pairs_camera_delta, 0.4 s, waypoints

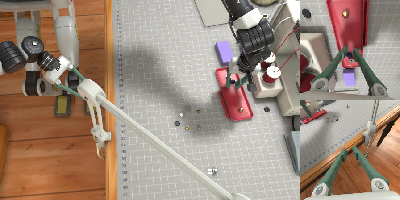R -236 -25 1028, 73 61 31, -49 78 -39, 19. L 335 -65 1087, 0 39 92, -100 -9 4, 20. Camera 979, 0 -44 -90

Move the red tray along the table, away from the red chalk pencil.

R: position x=+0 y=+0 z=+0 rotation rx=+0.0 ry=-0.1 rz=+0.0 | L: position x=+0 y=+3 z=+6 rotation rx=-0.7 ry=+0.4 rz=-0.1 grip=+10
